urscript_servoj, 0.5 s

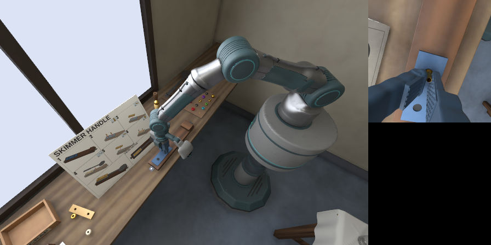R joints -49 64 79 5 41 -51, 435 479 41, -9 -2 -100, -99 -10 9, 6. Torso joints 278. Base. Camera 121 755 863, 35 -47 -81, -76 -65 5
servoj([-0.8482, 1.1199, 1.3721, 0.0838, 0.7183, -0.8861])
rq_move(237)
set_torso([0.278])
set_base([0.000, 0.000, 0.0000])

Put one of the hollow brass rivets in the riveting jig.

servoj([-0.8479, 1.1301, 1.3651, 0.0838, 0.7161, -0.8865])
rq_move(203)
set_base([0.000, 0.000, 0.0002])
